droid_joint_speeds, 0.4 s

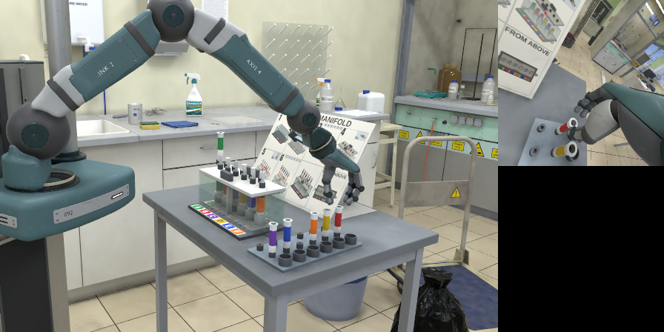R joints -42 43 88 13 3, 545 455 107, -3 2 -100, 78 63 0, 29, tips 15 25 125, 24 69 126, 7 69 125. Torso joints 670. Base. Camera 827 -632 464, -43 87 -25, 89 45 3

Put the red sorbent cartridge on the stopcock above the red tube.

[0.01, 0.03, 0.00, -0.03, 0.00, 0.77, 0.000, 0.015, 0.000, -0.001, -0.019, 0.000, 0.000, -0.015, -0.001, 0.000, 0.000, 0.000, 0.000]
